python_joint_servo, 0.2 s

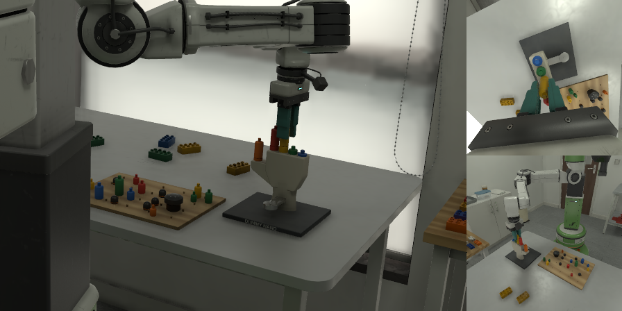R joints 69 93 -102 98 91 -78 -33, 830 -267 198, 0 0 -100, -88 47 0, 19. Torso joints 417. Base. Camera -857 -365 651, 95 12 -29, 15 -99 6
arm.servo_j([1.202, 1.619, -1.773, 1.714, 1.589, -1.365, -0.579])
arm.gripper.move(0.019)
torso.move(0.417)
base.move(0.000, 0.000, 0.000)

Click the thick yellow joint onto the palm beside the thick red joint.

arm.servo_j([1.201, 1.621, -1.770, 1.714, 1.590, -1.370, -0.578])
arm.gripper.move(0.030)
